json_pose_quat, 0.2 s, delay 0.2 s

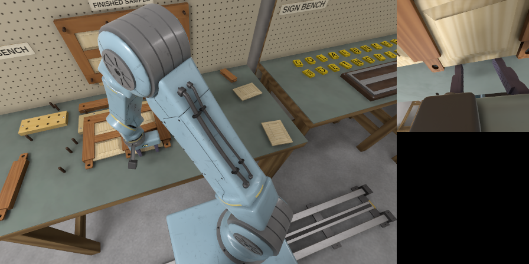R 417 248 18, 0 0 -100, 0 -100 0, 51. Base. Camera 10 161 635, 56 -19 -80, -31 -95 0
{"arm": {"position": [0.417, 0.248, 0.018], "rotation": [0.000, 1.000, 0.001, -0.001], "gripper": 0.051}, "base": [0.000, 0.000, 0.000]}

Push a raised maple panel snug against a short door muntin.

{"arm": {"position": [0.434, 0.248, 0.017], "rotation": [0.000, 1.000, 0.000, -0.001]}}
